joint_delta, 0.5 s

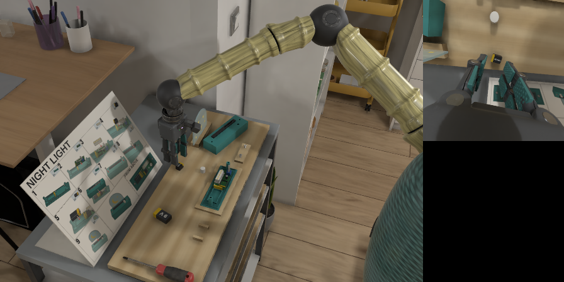R joints 122 11 51 81 -51 -68 50, 823 50 76, 0 0 -100, -2 100 0, 37. Torso joints 517. Camera 174 845 1026, 41 -63 -66, -84 -54 0

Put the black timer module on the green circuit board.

R493495490505496517509494
